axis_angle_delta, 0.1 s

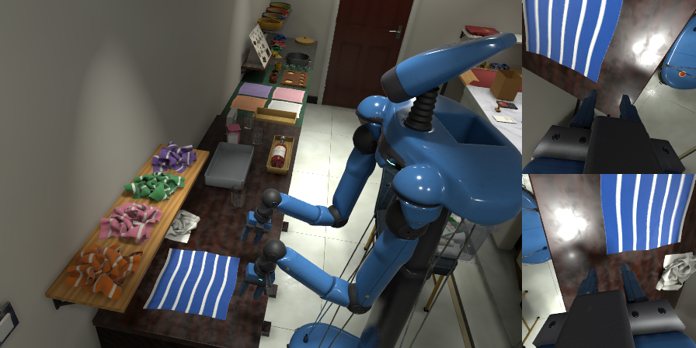R 485 -131 122, 31 0 -95, 95 0 31, 44. L 485 133 122, 31 0 -95, -95 0 -31, 44. Base. Camera 539 1020 1247, -5 -82 -57, -100 1 7

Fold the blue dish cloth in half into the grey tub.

right position: 0.1 -0.1 -0.1; rotation: 0.41 0.91 -0.05 0.1
left position: 0.1 -0.1 0.0; rotation: 0.56 0.83 0.02 0.1
base: 2.6 4.8 -4.3
